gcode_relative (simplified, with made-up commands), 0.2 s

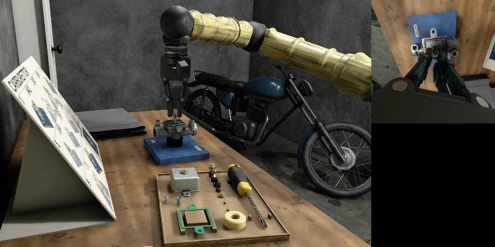R 703 -241 940, 1 1 -100, 99 -11 1, 13. Camera 746 655 1164, -8 -96 -28, -100 8 1

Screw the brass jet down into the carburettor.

G91 G1 X7.2 Y1.0 Z-0.5 A-0.6 B-0.3 C21.7 S13.1
